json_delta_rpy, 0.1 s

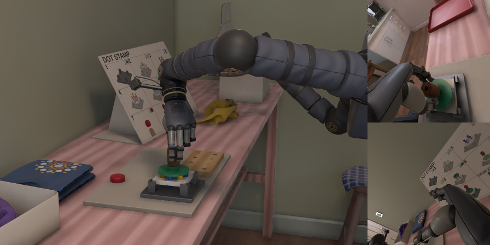R 597 -227 260, 14 99 6, 99 -14 -3, 96, tips 15 -12 123, 21 106 124, 4 106 125, -13 107 122, -28 104 102. L 523 329 113, 0 0 -100, 58 -82 0, 39, tips 15 -19 124, 24 -74 125, 6 -74 126, -10 -40 66, -21 -39 60. Base. Camera -49 1543 562, 39 -88 -26, -91 -41 0

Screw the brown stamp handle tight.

{"left": {"position": {"x": 0.6, "y": -0.1, "z": -0.7}, "rotation": {"roll": 0.1, "pitch": 0.0, "yaw": 3.6}, "grip": 0.42}}
